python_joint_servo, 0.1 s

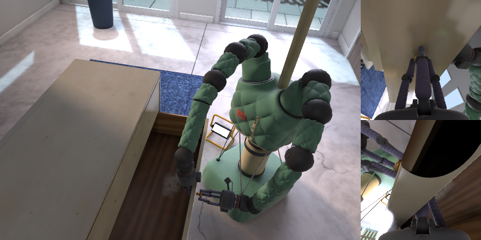R joints -16 86 14 39 -14 51 -78, 601 106 544, -11 11 -99, 96 26 -8, 3. L joints 39 82 24 63 -85 -75 129, 560 147 538, 71 -71 0, 48 48 74, 30. Torso joints 99. Camera 1100 679 1692, -43 -59 -68, -83 56 5
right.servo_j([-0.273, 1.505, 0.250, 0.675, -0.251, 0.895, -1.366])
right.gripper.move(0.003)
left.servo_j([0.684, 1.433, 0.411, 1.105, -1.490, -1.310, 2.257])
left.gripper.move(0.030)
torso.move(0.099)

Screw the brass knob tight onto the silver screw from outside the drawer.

right.servo_j([-0.273, 1.505, 0.251, 0.676, -0.248, 0.896, -1.366])
right.gripper.move(0.000)
left.servo_j([0.681, 1.400, 0.488, 1.049, -1.481, -1.307, 1.598])
left.gripper.move(0.021)
